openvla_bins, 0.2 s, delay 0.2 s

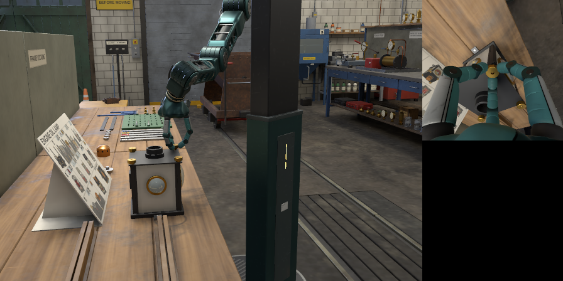R -118 12 1375, 1 97 24, 57 19 -80, 19, tips 0 -18 151, 15 9 151, -16 9 152. Base. Camera 517, -1 -97 -23

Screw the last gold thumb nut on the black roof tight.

128 129 128 127 79 116 40 128 127 128 129 129 129 127 129 128 128 128 128
